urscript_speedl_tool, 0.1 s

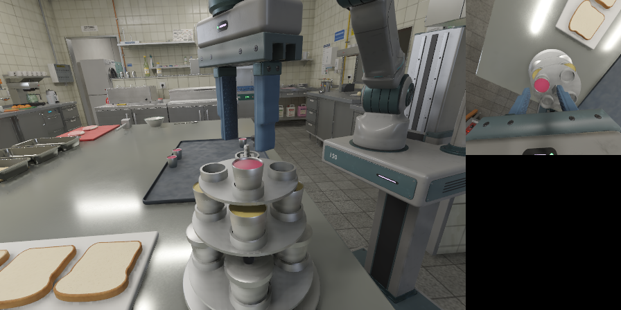R 12 63 250, 0 100 -1, -58 0 81, 53. Camera 1170, -2 33 94, 100 5 0

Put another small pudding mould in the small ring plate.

speedl(in_tool([-0.038, 0.179, -0.040, -0.09, 0.04, 0.00]), a=5)
rq_move(132)
